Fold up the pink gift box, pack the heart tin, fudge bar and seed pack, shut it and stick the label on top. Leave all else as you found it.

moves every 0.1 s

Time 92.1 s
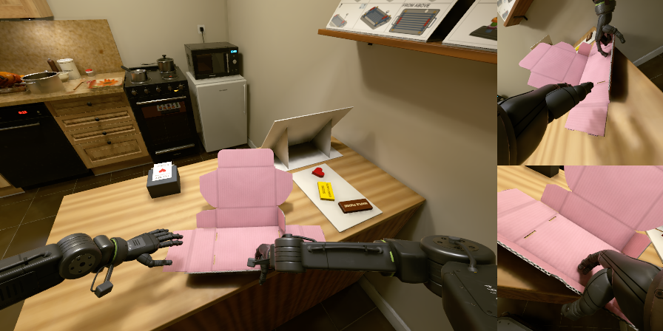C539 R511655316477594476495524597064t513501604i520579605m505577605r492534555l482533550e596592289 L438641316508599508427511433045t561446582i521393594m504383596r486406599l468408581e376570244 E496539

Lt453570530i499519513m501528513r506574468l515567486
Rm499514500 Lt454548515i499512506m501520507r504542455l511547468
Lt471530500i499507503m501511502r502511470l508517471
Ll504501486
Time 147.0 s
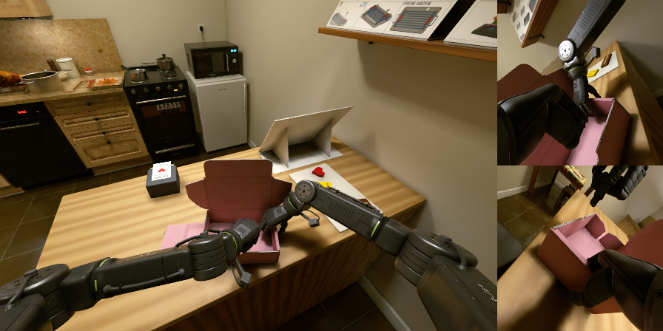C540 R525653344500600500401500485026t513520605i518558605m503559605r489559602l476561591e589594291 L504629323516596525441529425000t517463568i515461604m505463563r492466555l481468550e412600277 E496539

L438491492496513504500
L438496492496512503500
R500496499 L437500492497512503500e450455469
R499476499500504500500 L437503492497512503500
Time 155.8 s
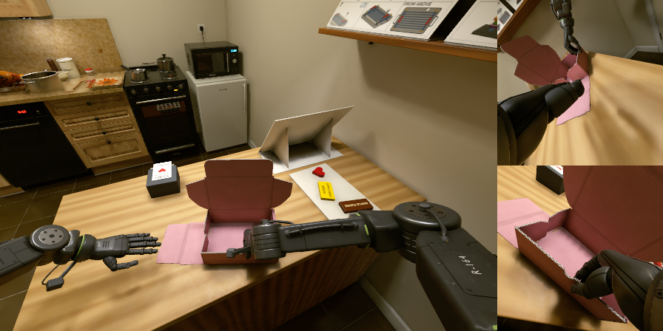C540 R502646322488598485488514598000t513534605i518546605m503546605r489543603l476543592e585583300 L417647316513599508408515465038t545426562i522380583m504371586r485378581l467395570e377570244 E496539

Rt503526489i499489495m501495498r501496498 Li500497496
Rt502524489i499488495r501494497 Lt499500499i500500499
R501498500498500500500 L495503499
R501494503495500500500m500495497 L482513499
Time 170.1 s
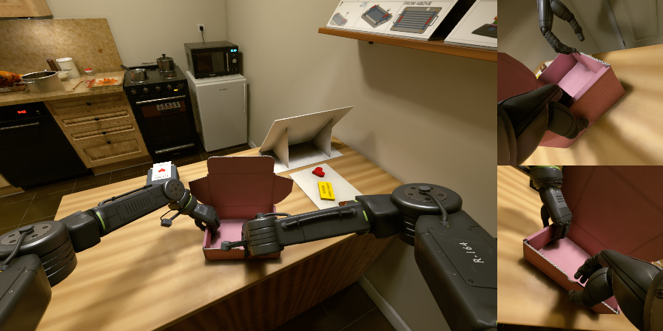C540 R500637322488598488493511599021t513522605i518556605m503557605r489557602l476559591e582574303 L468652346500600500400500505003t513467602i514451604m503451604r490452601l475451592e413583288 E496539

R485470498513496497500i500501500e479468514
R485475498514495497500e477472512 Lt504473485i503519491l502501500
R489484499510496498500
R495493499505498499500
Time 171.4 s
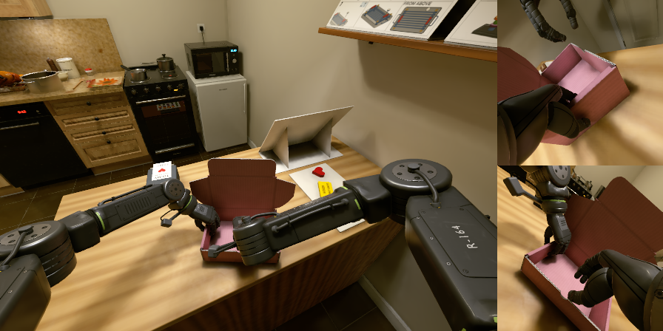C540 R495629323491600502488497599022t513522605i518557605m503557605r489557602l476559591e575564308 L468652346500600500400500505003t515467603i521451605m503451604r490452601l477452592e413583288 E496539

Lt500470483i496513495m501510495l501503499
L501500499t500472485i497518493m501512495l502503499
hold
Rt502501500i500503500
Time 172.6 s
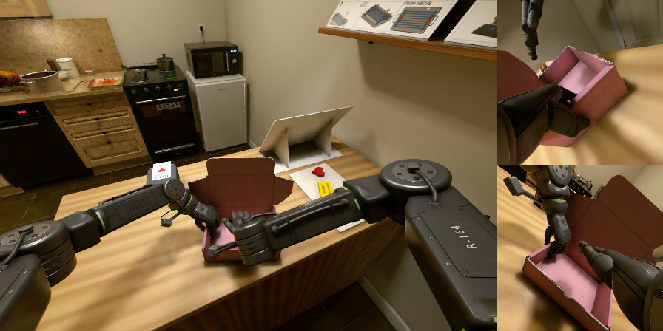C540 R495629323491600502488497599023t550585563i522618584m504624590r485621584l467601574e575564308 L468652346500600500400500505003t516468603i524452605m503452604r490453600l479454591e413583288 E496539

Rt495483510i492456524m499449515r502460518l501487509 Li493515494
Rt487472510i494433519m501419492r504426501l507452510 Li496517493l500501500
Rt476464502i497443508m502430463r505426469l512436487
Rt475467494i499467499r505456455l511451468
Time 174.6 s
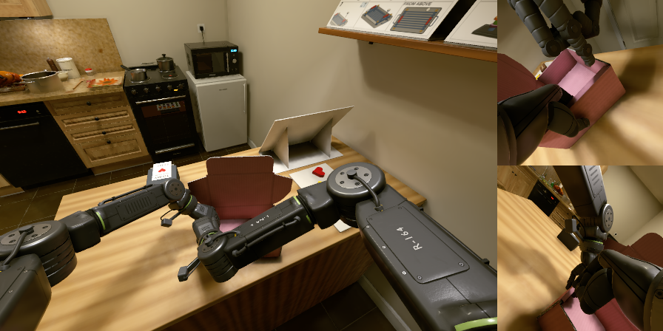C540 R469633328485595528457468584000t518537567i515539604m506537562r492534555l481533550e553568310 L468652346500600500400500505003t514467603i516451605m504452604r490453600l477453591e413583288 E496539

hold
R503503500500498500500
R507509499500492500500
R510515499500490500500e519510498
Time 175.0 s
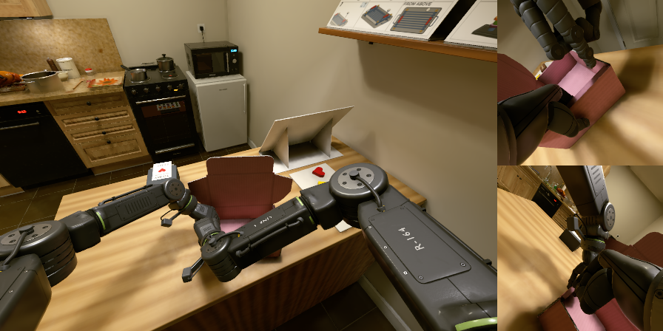C540 R470635328484595528453468582000t518537567i515539604m506537562r492534555l481533550e555568310 L468652346500600500400500505003t514467603i516451605m504452604r490453600l477453591e413583288 E496539

R508518499500492500500e516517496
R505516499e510520495
R502512499e505519495 L501502499i500519491m500512493l500501500
R501509499e504515496
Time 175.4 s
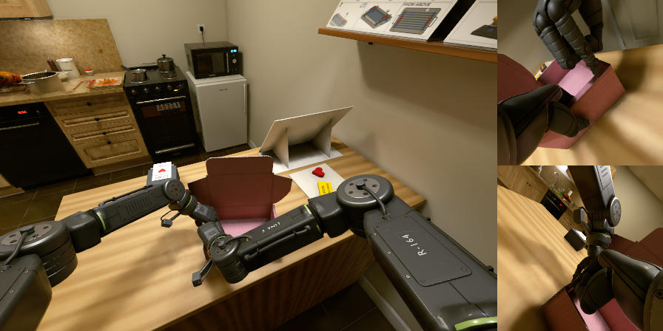C539 R471640328482595527448468579000t518537567i514540604m506537562r492534555l481533550e559574309 L468653346500600500400500505003t514467603i518451605m505452604r490453600l477453591e413583289 E496539

R501509500i500502501e503515496 L500503499
Re502514496 L500504499
hold
R500509501i500501500
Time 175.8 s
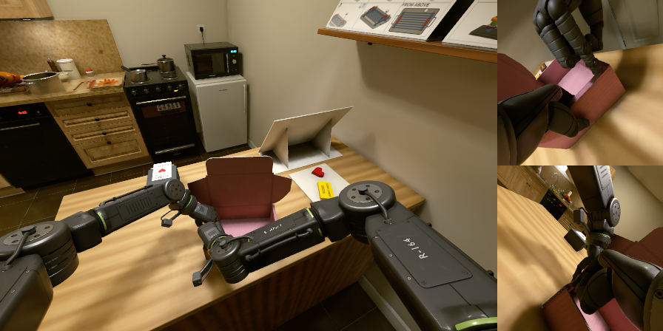C539 R471640329482594528448467579000t518537567i514541605m506537562r492534555l481533550e560577309 L468653347500600500400500505003t514467604i519451605m505452603r490453600l477454591e413584289 E496539

Ri499500500
Ri499500500
Ri500499500
L500502499t500482492i499510496m499507496r500502499
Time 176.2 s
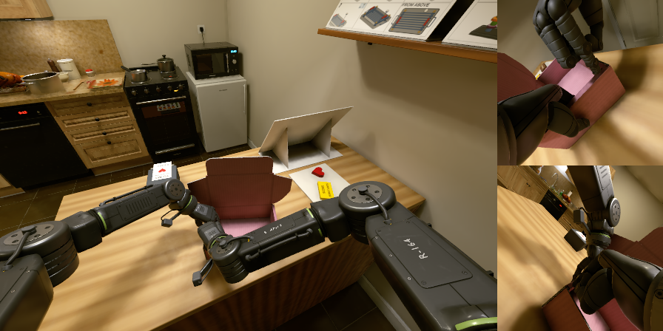C539 R471640329482594528448467579000t518537567i514540605m506537562r492534555l481533550e560578308 L468653347500600500400500505003t514467604i519451605m505452603r490453600l477454591e413584289 E496539

L500501499t500498500i500501500m500501500r500501500
L500500499t500501500i500499500m500499500r500499500l500499500
Lt500501500i500499500m501499500r500498500l500498500
L500499500t500501500i500498500m501498500r500497500l500497500
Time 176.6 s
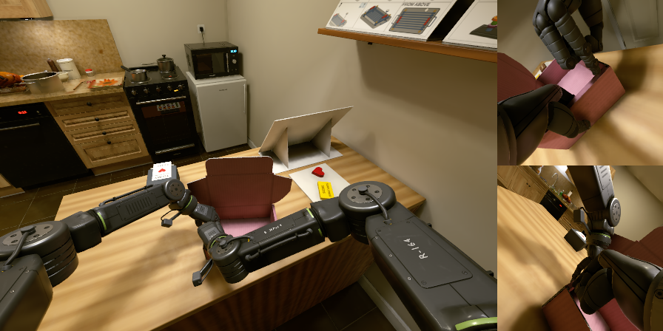C539 R470640329482594528448467579000t518537567i514540605m506537562r492534555l481533550e560578308 L468653346500600500400500505008t514470604i519449606m505450604r490452600l477452591e413583289 E496539

Ri500501500 L500499500t500502500i500498500m501497500r500497500l500496500
R501506500 Lt500508500i500494500m500493501r500494501l500493500
R501501500 Lt499508500i499495500m499493501r500494501l500493500
R501493500i500502501 Lt499506500i499497500m498496501r500495501l500493500
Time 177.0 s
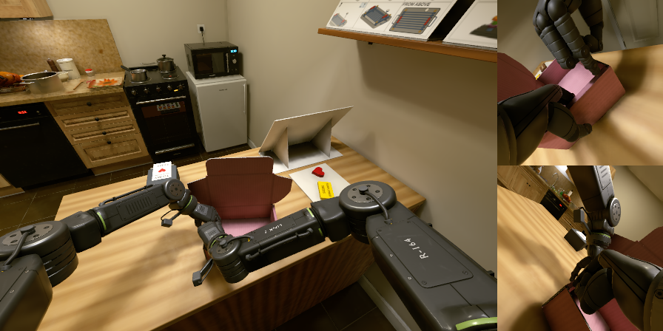C539 R471639328482595527448468579000t518537567i514541605m506537562r492534555l481533550e561577308 L468653346500600500400500505021t513477604i518444606m505443605r490445601l477445592e413583289 E496539

R500483500i499503501e501488503 Lt499502500
R500478499i500499500e501484504
R501483498
hold
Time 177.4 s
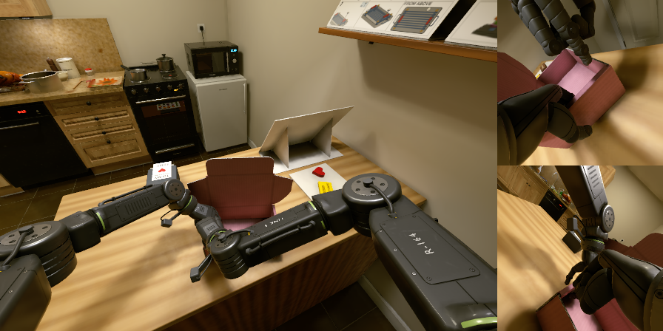C540 R471634328483595527448468579000t518537567i514541605m506537562r492534555l481533550e561573308 L468653346500600500400500505022t513478604i518443606m503443605r490444602l477442591e413583288 E496539

hold
hold
hold
hold
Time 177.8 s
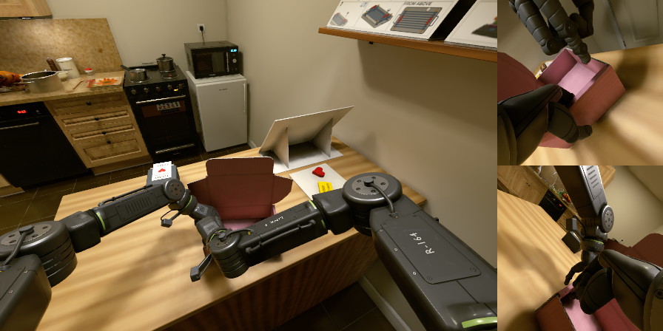C540 R471634328483595527448468580000t518537567i514541605m506537562r492534555l481533550e561573308 L468653346500600500400500505022t513478604i518443606m503443605r490444602l477442591e413583288 E496539

R521494498497500498500 Lt500502500i500498500m500498500r500497501l500497500
R543488497494500496500e539481498 Lt500504500i500496500m500496500r500495501l500495500
R559484496492500495500e553471495 Li500496500
R564484496492499495500e556469490 L502497499
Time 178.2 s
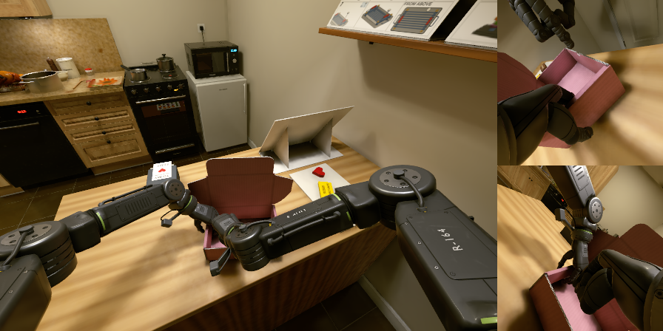C540 R485630327487597521447475581000t518537567i514541605m506537562r492534555l481533550e572568308 L468653346500600500400500505029t513481604i518440606m503440605r490439602l477437592e413583288 E496539

R564485496491499495500e556468485 L502483499500497500500
R564487498491500494500e556471480 L501468498500494500500
R564489499492500494500e554472476 L500457498500492500500
R564491500492500494500 L499455497500492500500
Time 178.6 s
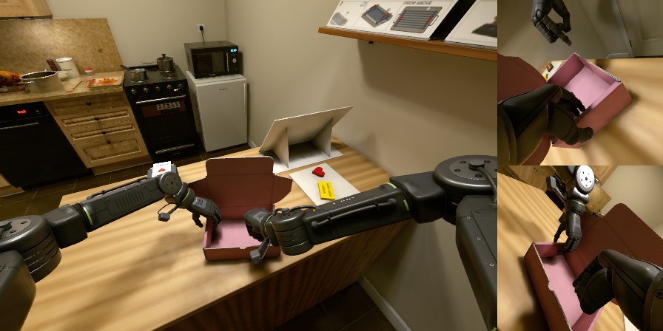C540 R508626327493599511446486583000t518537567i514541605m506537562r492534555l481533550e592558301 L468642346500600500400500498030t512482604i518439606m503439605r490439603l477437591e409578287 E496539

R564492501492500495500 L494461494500489500500
R565493501492500495500e545475464 L488471489500485500500
R564492499493500495500e543481460 L482479484500481500500
R562489495494499496500e545494452 L479483481500479500500
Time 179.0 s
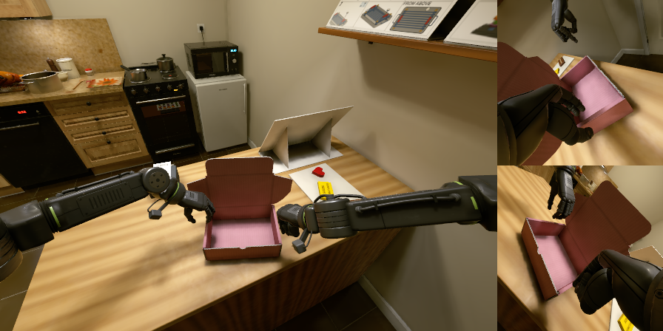C540 R530623327498600503445497583000t518537567i514541605m506537562r492534555l481533550e608550289 L464632342500600501402500479030t512482604i518439606m503439605r490439603l477437591e399571282 E496539

R558483487495498497500e545503444 L477484480500478499500e471482475
R556478478497496498500 L477484479499479499500
R554475472499495499500 L473484477499480499500
R552474470500495499500 L467484475499482500500
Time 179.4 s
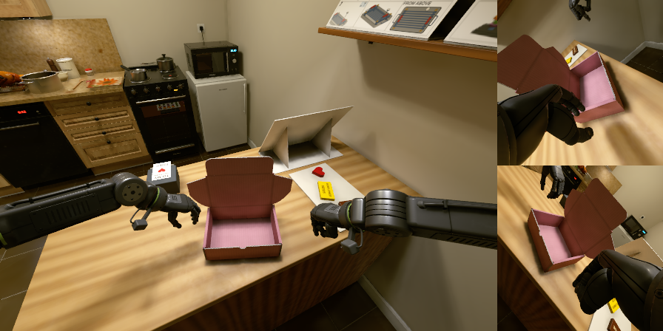C540 R550616320500600500441500581000t518537567i514541605m506537562r492534555l481533550e624551267 L455626335500600500411500455030t512482604i518439606m503439605r490439603l477437591e388565272 E496539

R552474470499495499500 L459484472500484500500
R548475471499495500500 L452484470500486500500
R533483479499496500500 L449485468500487500500
L448485468499487500500
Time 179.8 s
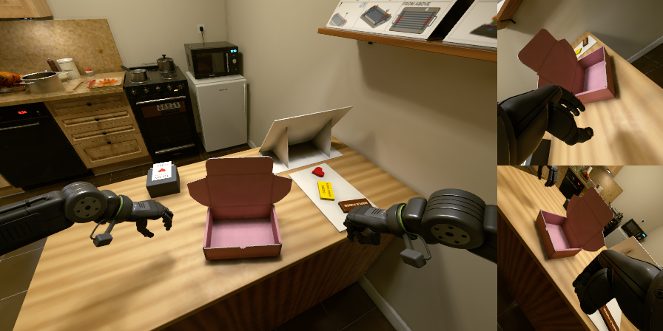C539 R565608312500600500437500578000t518537567i514541605m506537562r492534555l481533550e631559242 L439620325500600501420501440030t512482604i518439606m503439605r490439603l477437591e378561256 E496539

R505498497 L448485469499487500500
L447485469499487500500
L448485468499487500500
L448484467499487500500
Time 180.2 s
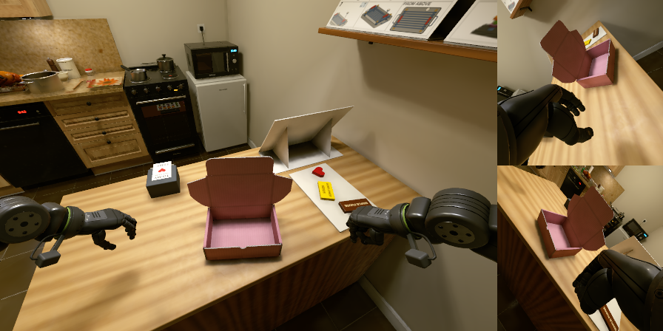C540 R565608312500600499437501578000t518537567i514541605m506537562r492534555l481533550e632559240 L421615314501600501431501427030t512482604i518439606m503439605r490439603l477437591e373558234 E496539

L449484467499487500500
L448484467499487500500
Re499500501 L448484468499487501500e506496449
L451485470500488501500e508499454
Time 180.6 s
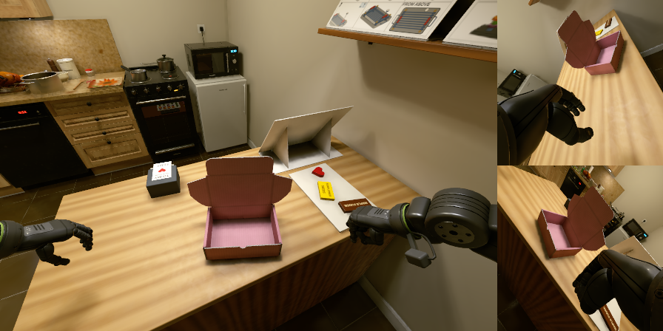C539 R565608312500600499437501578000t518537567i514541605m506537562r492534555l481533550e632559240 L402609303500600500444500417030t512482604i518439606m503439605r490439603l477437591e374555215 E496539

L466490479500492500500
L483495488
L495498496499499500500
hold
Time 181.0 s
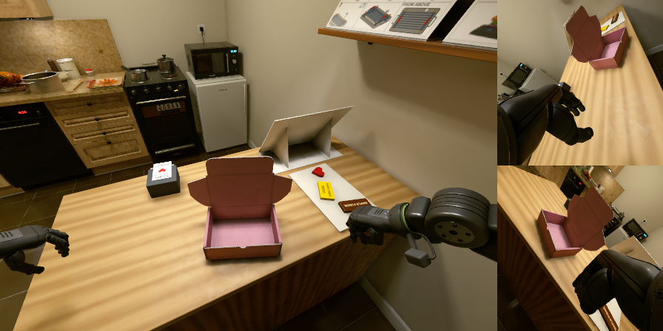C539 R565608312500600499437501578000t518537567i514541605m506537562r492534555l481533550e632559241 L396607299501600500449501414030t512482604i518439606m503439605r490439603l477437591e376555207 E496539

hold
hold
Rt499500507i499507502m500500504r500500501
Rt498493525i499523504m499501518r500499511l500499504
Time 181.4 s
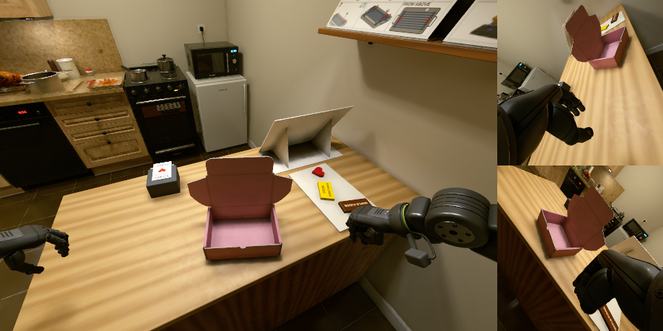C539 R565608312500600499437501578000t517537572i514545606m505536565r492533556l481533550e632559241 L396608299500600500448500414030t512482604i518439606m503439605r490439603l477437591e376555207 E496539

Rt496473535i500535502m498518535r499509533l500500522
Rt496457528i504539498m498546537r497539545l498521539
Rt497462512m499545523r498554534l495546533
Rt499476500i503516496m500533507r499541514l495549514
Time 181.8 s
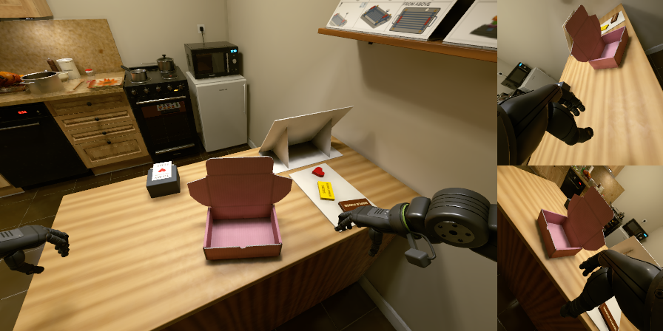C539 R565608312500600499437501578073t513497605i517585605m503579606r489575604l478563592e632559241 L396608299500600500448500414030t512482604i518439606m503439605r490439603l477437591e376555207 E496539

Rt500490498m500516500r500522500l499531499
Rr500510498l500515495
Rl500507497
Rl499505497
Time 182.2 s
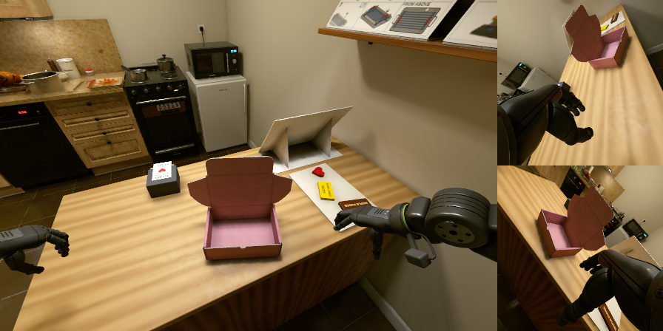C539 R565608312500600499437501578080t513490603i517586605m503589605r489590602l477585587e632559241 L396608299500600500448500414030t512482604i518439606m503439605r490439603l477437591e376555207 E496539

hold
B501498501
B503491504
B507480509
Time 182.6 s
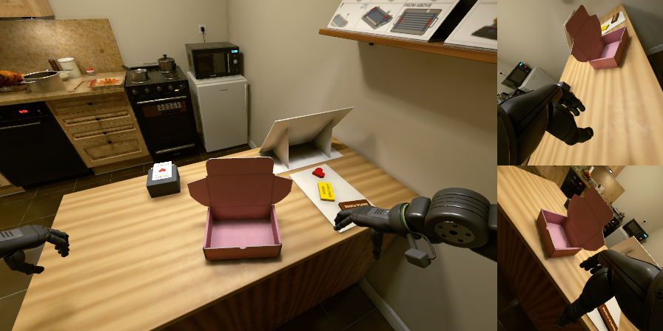C539 R566608312501600500437501578080t513490603i517586605m503590605r489590602l477585587e632559240 L397608299501600500448501414030t512482604i518439606m503439605r490439603l477437591e376555208 E496539

B511468514
B515458519
B518450523
B521444525
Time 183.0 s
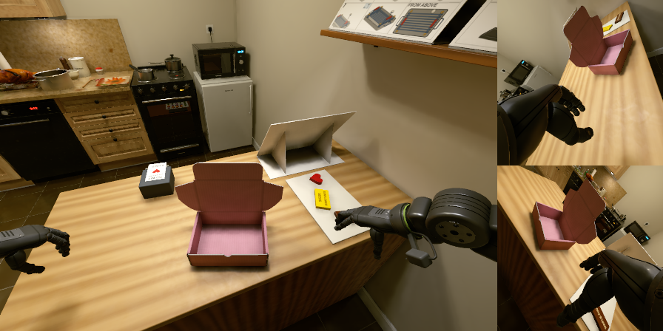C539 R566608312500600500437501578080t513490603i517586605m503590605r489590602l477585587e629560238 L396607299500600500448500414030t512482604i518439606m503439605r490439603l477437591e373555208 E496539

B523439527
B523437529
L500500500 B523437529
B523440527
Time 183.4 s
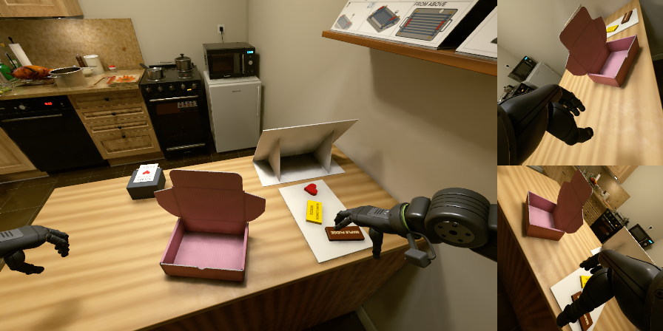C539 R565608312500600499437501578080t513490603i517586605m503590605r489590602l477585587e628559238 L396607299500600500448500414030t512482604i518439606m503439605r490439603l477437591e372555207 E496539

B521444525
B518450523
B515459519
B511469514
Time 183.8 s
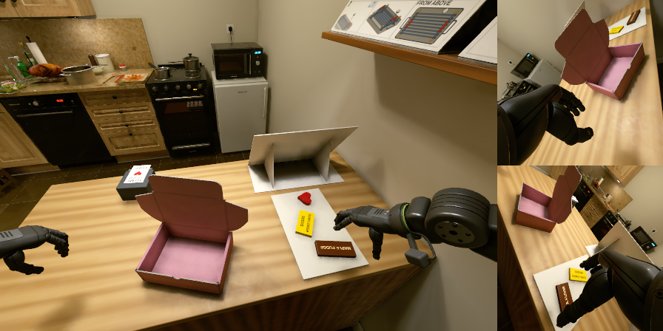C540 R565608312500600499437501578080t513490603i517586605m503590605r489590602l477585587e629559239 L395607299500600500448500414030t512482604i518439606m503439605r490439603l477437591e372555207 E496539

B507479509
hold
hold
hold
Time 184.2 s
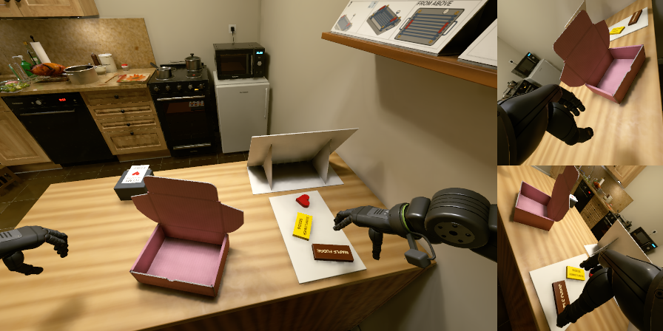C539 R565608312500600499437501578080t513490603i517586605m503590605r489590602l477585587e631559240 L396608299500600500449500414030t512482604i518439606m503439605r490439603l477437591e375555207 E496539

hold
hold
hold
hold
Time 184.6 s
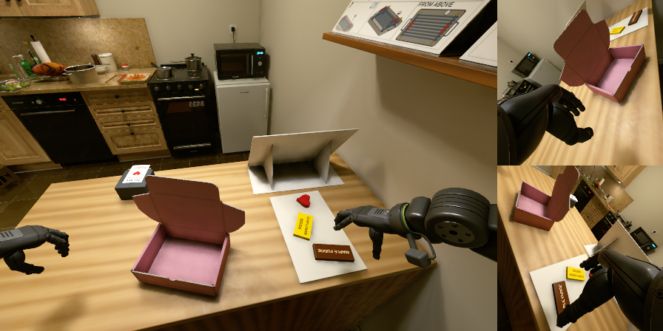C539 R565608312500600499437501578080t513490603i517586605m503590605r489590602l477585587e631559240 L396608299500600500448500414030t512482604i518439606m503439605r490439603l477437591e375555207 E496539

hold
hold
hold
R500503499e500504500 L500503499e500504500
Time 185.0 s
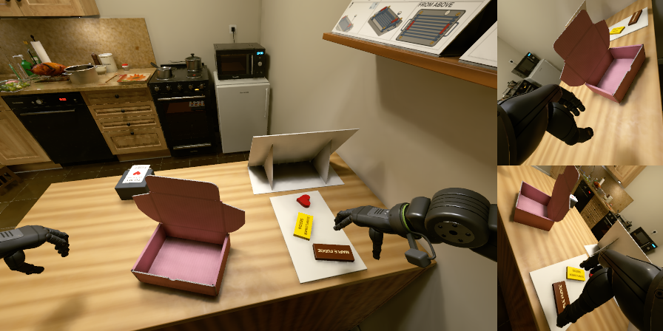C539 R565608312500600499437501578080t513490603i517586605m503590605r489590602l477585587e632559241 L396608299500600500448500414030t512482604i518439606m503439605r490439603l477437591e376555207 E496539

R501511499e500511500 L501510499e500511500
R501520499e500519500 L501520499e500519500
R500528499e500524500 L501528499e500524501
R500530499e500526501 L500530499e500526501
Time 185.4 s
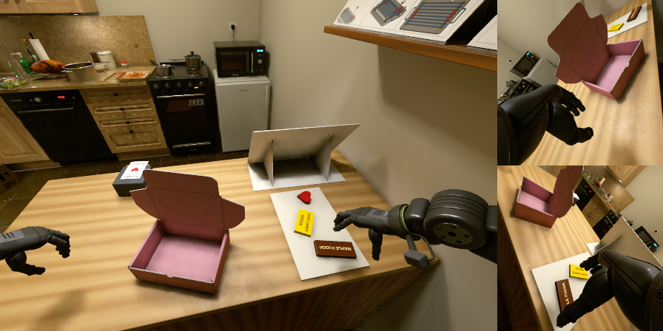C539 R565609312500600499437501578080t513490603i517586605m503590605r489590602l477585587e631558241 L396609299500600500448500414030t512482604i518439606m503439605r490439603l477437591e375554207 E496539

R500529499e500526500 L500528499e500526500
R501526499e500526500 L500526499e500526500
R501526499e500526500 L500525499e500526500
R500525499e500526500 L500525499e500526500
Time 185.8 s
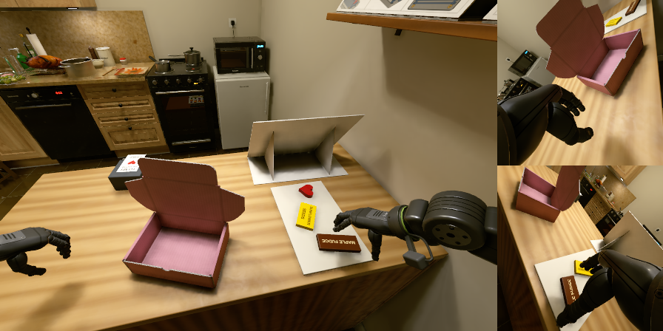C539 R566610312500600499437501578080t513490603i517586605m503590605r489590602l477585587e632558241 L396609299500600500448500414030t512482604i518439606m503439605r490439603l477437591e376554208 E496539

R500521499e500526500 L500521499e500526500
R500513499e500520499 L500513499e500520499
hold
hold
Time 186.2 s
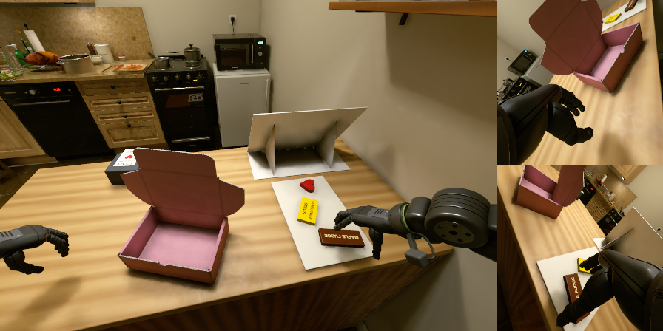C539 R565608312500600499437501578080t513490603i517586605m503590605r489590602l477585587e632560240 L396608299500600500448500414030t512482604i518439606m503439605r490439603l477437591e376555207 E496539

hold
L501500499
hold
R500499500t499501501i500502500m500498500r500498500l500502499
R499500516t499501500m500499500r500499500
R497501538500501500500
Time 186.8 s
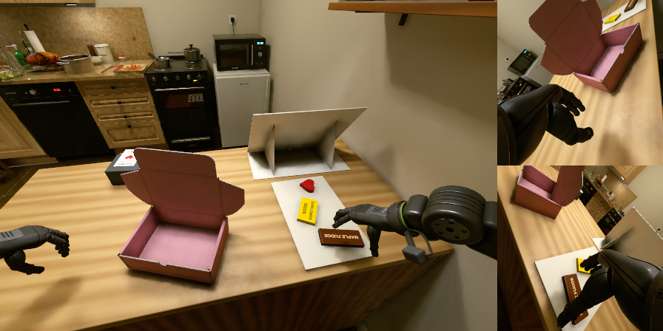C539 R565608315500600499437501578080t512490603i517587605m503588605r489589602l477587586e631559242 L396608299500600500448500414030t512482604i518439606m503439605r490439603l477437591e375555208 E496539

R495502557500502500500
R494502565
R494502567501502500500
R494502567502503500500
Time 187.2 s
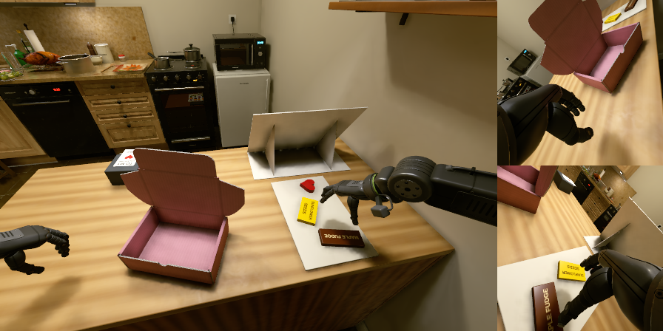C540 R563609337500600498439502579080t512491603i517588605m503589605r489589602l477587586e627550262 L396608299500600500448500414030t512482604i518439606m503439605r490439603l477437591e376555207 E496539

R494501567e471485554
R494501567502503500500e468488551
R494501567
R494501567501503500500
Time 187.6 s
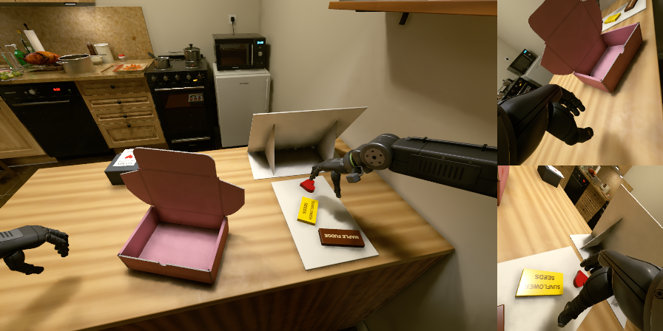C539 R561610361500600499441501581080t512491603i517588605m503589605r489589602l477587586e616546281 L396607299500600500448500414030t512482604i518439606m503439605r490439603l477437591e376555207 E496539

R495502567
R495502567502503500500
R496501550
R497501527
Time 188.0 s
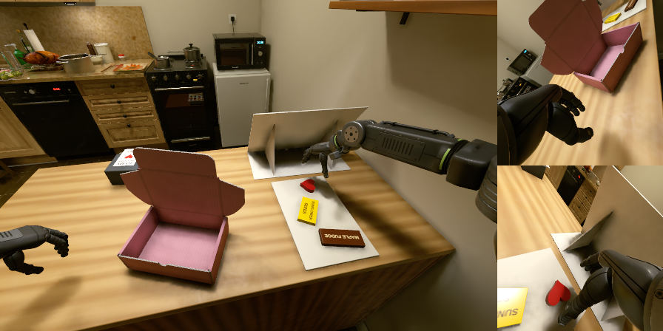C540 R559610382500600499443501582080t512491603i517588605m503589605r489589602l477587586e601550295 L396608299500600500448500414030t512482604i518439606m503439605r490439603l477437591e376555206 E496539

hold
R501499500
hold
hold
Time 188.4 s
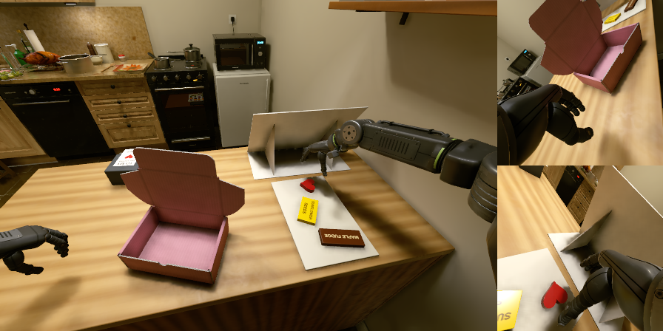C539 R559610383500600500443500582080t512491603i517588605m503589605r489589602l477587586e600551297 L396607299500600500448500414030t512482604i518439606m503439605r490439603l477437591e376555207 E496539

hold
R500522497e497507503
R499542494e497516503
R500552494e495521503
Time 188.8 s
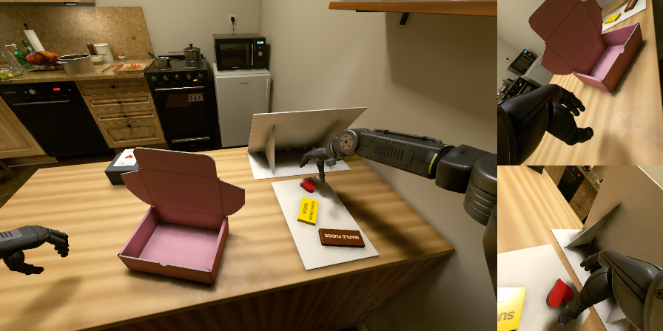C539 R559619382501600500443500582080t512491603i517588605m503589605r489589602l477587586e599553297 L396608299501600500448500414030t512482604i518439606m503439605r490439603l477437591e376555207 E496539

R500547496
R501536498
R500526498
R501515498
